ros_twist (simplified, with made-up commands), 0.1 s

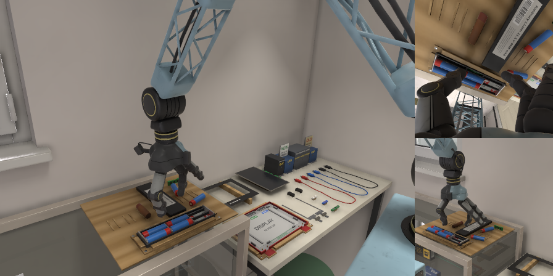R 643 117 65, 1 -6 -100, 32 -95 6, 78, tips 0 -52 176, 30 125 157, 0 49 178, -30 125 157. Camera 106 544 465, 65 -69 -31, -73 -69 1

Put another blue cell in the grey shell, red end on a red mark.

twist: {linear: {x: 0.152, y: -0.156, z: -0.003}, angular: {x: 0.09, y: -0.02, z: 1.26}}
gripper: {position: 0.078}
thumb: {thumb_x: 0.000, thumb_y: 0.000, thumb_z: 0.000}
index: {index_x: 0.000, index_y: 0.000, index_z: 0.000}
middle: {middle_x: 0.000, middle_y: 0.000, middle_z: 0.000}
ring: {ring_x: 0.000, ring_y: 0.000, ring_z: 0.000}
